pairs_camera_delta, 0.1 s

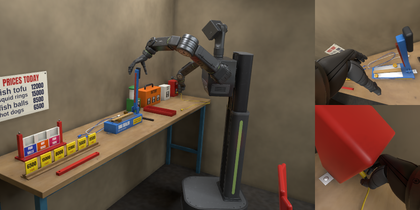R 207 -119 2729, -14 98 17, 34 -11 94, 20, tips 13 23 104, 20 55 105, 5 55 105, -8 34 55, -18 33 50. L -119 -199 1777, -3 97 26, 100 3 1, 81, tips 13 10 103, 18 -89 104, 3 -90 105, -11 -90 102, -24 -88 86. Base. Camera 627, 4 -97 -26

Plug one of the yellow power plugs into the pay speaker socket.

R: position x=+0 y=+0 z=+0 grip=-4 thumb thumb_x=+0 thumb_y=+3 thumb_z=+0 index index_x=+0 index_y=-3 index_z=+0 middle middle_x=+0 middle_y=-3 middle_z=+0 ring ring_x=+0 ring_y=+0 ring_z=+0 little little_x=+1 little_y=+0 little_z=+0 | L: position x=+0 y=+0 z=+0
